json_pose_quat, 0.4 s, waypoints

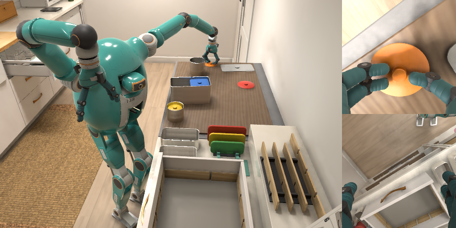R 386 -420 1239, 0 0 -100, 0 100 0, 126, tips 0 -75 146, 12 74 147, -12 74 147. L 131 816 882, -1 1 -100, 99 -11 -1, 26, tips 0 22 130, 12 -21 131, -12 -21 131. Base. Camera 1060 -914 1731, -50 67 -55, 81 59 -3
{"right": {"position": [0.386, -0.420, 1.239], "rotation": [0.001, 0.000, 1.000, 0.001], "gripper": 0.126, "thumb": [0.000, -0.075, 0.146], "index": [0.012, 0.074, 0.147], "middle": [-0.012, 0.074, 0.147]}, "left": {"position": [0.131, 0.816, 0.882], "rotation": [0.005, -0.744, -0.668, 0.001], "gripper": 0.026, "thumb": [0.000, 0.022, 0.130], "index": [0.012, -0.021, 0.131], "middle": [-0.012, -0.021, 0.131]}, "base": [0.000, 0.000, 0.000]}

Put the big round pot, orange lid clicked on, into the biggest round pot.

{"right": {"position": [0.385, -0.420, 1.239]}, "left": {"position": [0.130, 0.816, 0.880], "rotation": [0.005, -0.744, -0.669, 0.000], "gripper": 0.021, "thumb": [0.000, 0.018, 0.130], "index": [0.012, -0.017, 0.131], "middle": [-0.012, -0.017, 0.131]}}
